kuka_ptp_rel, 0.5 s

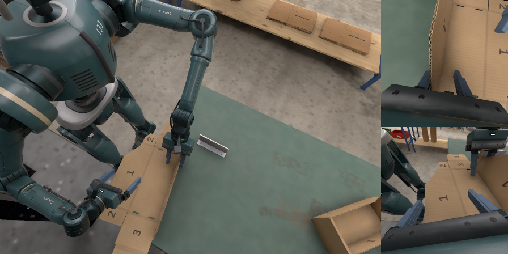R joints -23 29 18 119 -89 92 -97, 279 -224 38, 8 84 -54, 96 8 28, 110. L joints 93 8 -126 94 -96 23 4, 423 -94 19, 10 -53 -84, -99 -9 -6, 46. Torso joints 467. Base. Camera 529 -293 795, -13 43 -89, 91 40 6

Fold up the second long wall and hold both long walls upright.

R: PTP_REL {A1 0.00, A2 -3.16, A3 0.08, A4 -1.37, A5 -2.61, A6 -2.78, A7 -8.91}
R: GRIP(110.0)
L: PTP_REL {A1 0.03, A2 0.02, A3 0.02, A4 0.03, A5 0.05, A6 0.02, A7 -0.04}
L: GRIP(46.2)
